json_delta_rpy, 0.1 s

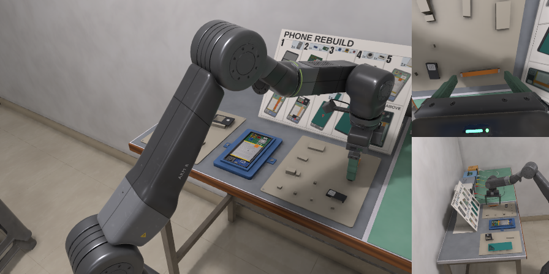R 636 -311 39, 8 -4 -100, 100 5 8, 110. Base. Camera -126 -405 602, 65 50 -57, 58 -82 -6

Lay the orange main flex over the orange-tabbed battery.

{"arm": {"position": {"x": 0.5, "y": -0.1, "z": -3.7}, "rotation": {"roll": 0.6, "pitch": 1.3, "yaw": 0.0}}}
